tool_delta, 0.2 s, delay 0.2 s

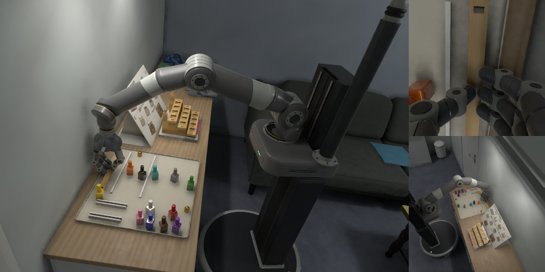R -300 863 943, 0 100 0, -100 0 6, 1, tips 0 -14 176, 30 11 178, 0 11 178, -30 10 178. Base. Camera 1687, 8 57 82, 99 -13 0

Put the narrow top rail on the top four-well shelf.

R500500480500500500499t500508497i500497499m500496498r500496498 B500500500
